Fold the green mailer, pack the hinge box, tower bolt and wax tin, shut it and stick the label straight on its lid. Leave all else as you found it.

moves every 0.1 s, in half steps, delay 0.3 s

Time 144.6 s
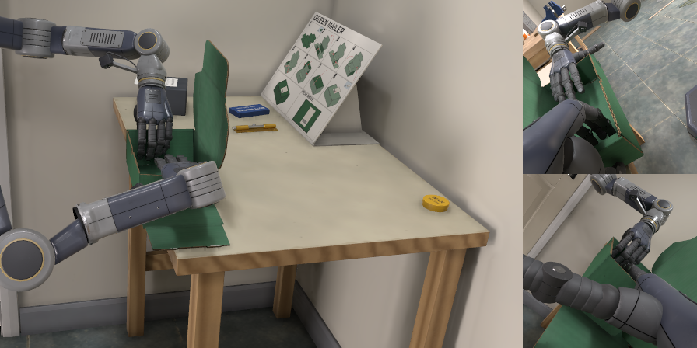C524 R467648544491589545470455584096t622501532i527643597m504653602r482645597l461621587e420634462 L445640590488599500472497596035t515475624i521428625m504422625r488427621l472426609e373593641

Rl496502496 L497502503500500500500t500496500i500505500m500503500l500503500
Rl503503497 Lt500496499i500505499m500503500
R498500501l509500502 L498500501i500506499m500503500r500501500l500503500
Rl509499504 Lt500496499i500507499m500503500l500503500
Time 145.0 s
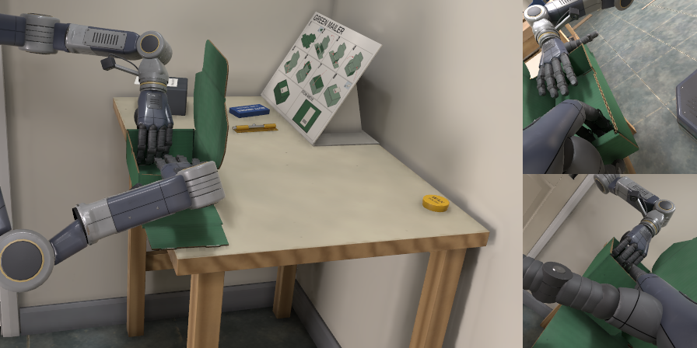C524 R467648544491589545470455584096t622501532i527643597m504653602r482645597l453623583e420634462 L444641591487599503472494596030t515472624i521429625m504424625r488427622l472428609e375591641

Rl509498504 Lt501495499r500501500
Rl505498504 Lt501493499i499506499m500502500r500501500
Rl501497504 Lt501491498i499508499m500502500r500502500
Rl495498502 Lt501490497i499509498m500503499l500501500
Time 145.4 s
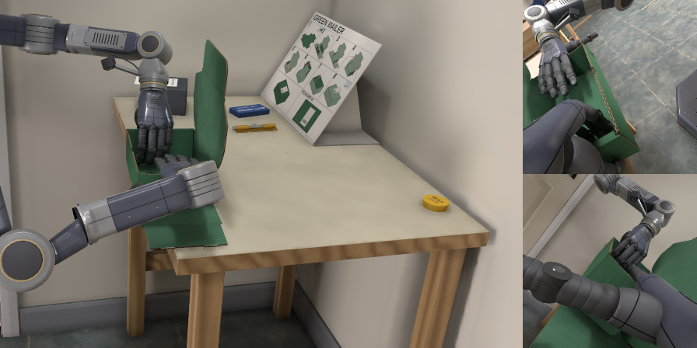C524 R467647544491589545470455584096t622501532i527643597m504653602r482645597l463623585e420634462 L444641591487599503472494596026t515471623i521431625m504428625r488428622l472432609e375591641

Rl491500499 L498500501t501489497i500510498
R497504499l491502496 L498500501501500497500t501487496m500503499r500502500l500502500
R497504499498498501500l492501496 L497498503497500497500t501486496i500511497
Rl496502496 L498496505492500497500i500512497r500503499
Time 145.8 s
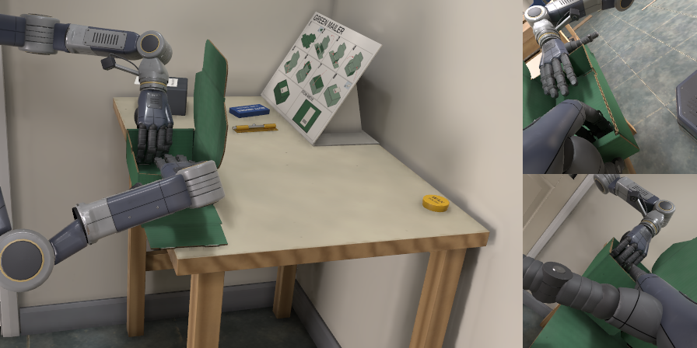C524 R467647544492589545470455584096t622501532i527643597m504653602r482645597l461621588e420635462 L444641591487599503472494596025t515470623i521431625m504429625r488429622l472432609e374591641

Rl502504496 L498496505488498496500t501484495m500503499
R497504499501500502500l508505496 L498496505484498493500
Rl508505496 L498494505483498494500t502483494i499514496m500504499l501502500
Rl508504495 L498494505483498494500t502483494
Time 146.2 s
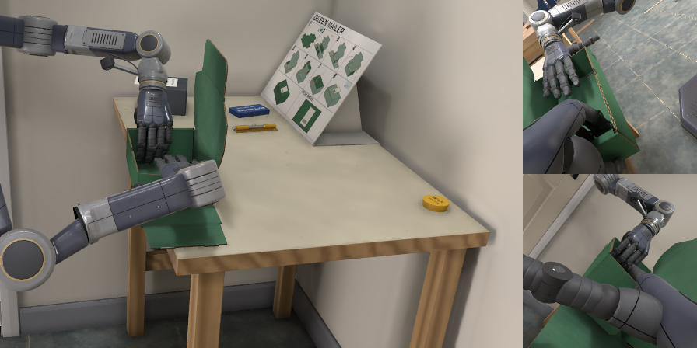C524 R467648544491589544469455584096t622501532i527643597m504653602r482645597l454622586e420634462 L444640592490599497471500596023t515469623i522431625m504429625r487430621l472433609e372594641

R498502501500500500500l506503495 L497494503483498494500t502482494i499514496m500504499l501503499
Rl502503495 L497494503481498495500t502482494i499514496r500502500l500504499
Rl496502496 L497494503483498494500t502482494i499514496m500503499r500502500
R497504499l491502496 L497496503485498495500t502482494i499514496m500503500r500502500e487514501
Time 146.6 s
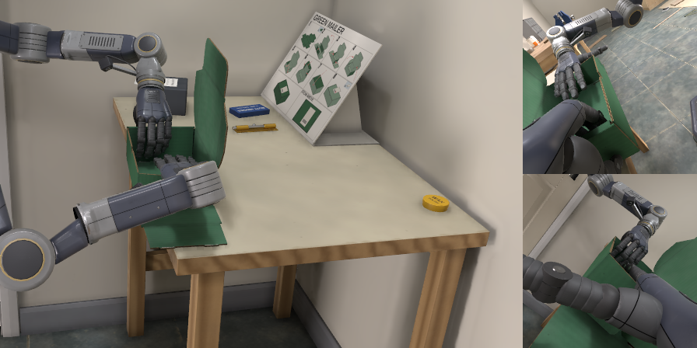C524 R467647544491589545469455584096t622501532i527643597m504653602r482645597l465626582e420634462 L444639593494599484470514595018t516465622i521434625m504432624r488431621l472433610e368599642

Rl491502496 L498496501485498495500t502482493i499514495m500504499r500502500
Rl491501496 L499494503485496495500t502480492i499515495m500504499r500502500
Rl493500498 L500494504488496496500t502478491r500502500
Rl497499501 L501496502490496497500t502477490r500503500
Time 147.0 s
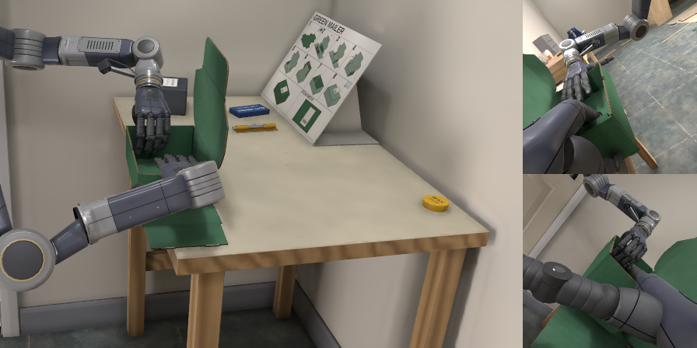C524 R467648544491589545469455584096t622501532i527643597m504653602r482645597l458628579e420635462 L444639593497596473471525592013t516464622i521437625m504435624r488433621l472434609e366602642

Rl503500501 L500496500492496497500t502475489i500514495
Rl509499504 Lt503474488r500503499
Rl510498505 Lr500503499
Rl510497506
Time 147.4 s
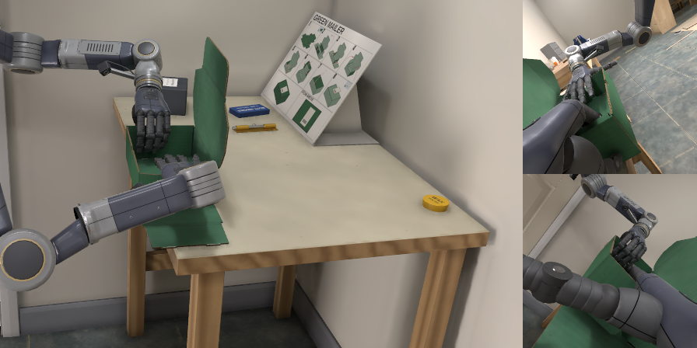C524 R467648544491589545469455584096t622501532i527643597m504653602r482645597l453627578e420634462 L444639593499595468471530591012t516465623i520439625m504436623r488436621l472434609e365604641

Rl508498503 Lt502474488
Rl503500501 Lm500502499
Rl496501498 L500496500491494499500
Rl491502496 L500494500488494498500
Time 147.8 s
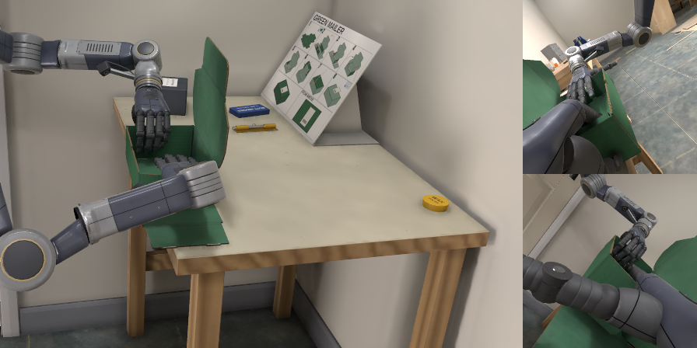C524 R467647544491589545469455584096t622501531i527643597m504653602r482645597l466624584e420634462 L444639593499595468471530591012t516464623i521439625m504437623r487437621l472434609e365604641

Rl491502496 L499494503488494496500
Rl491501496 L499494503488494496500m500501500
Rl492501496 L501494502488494496500
Rl495502496
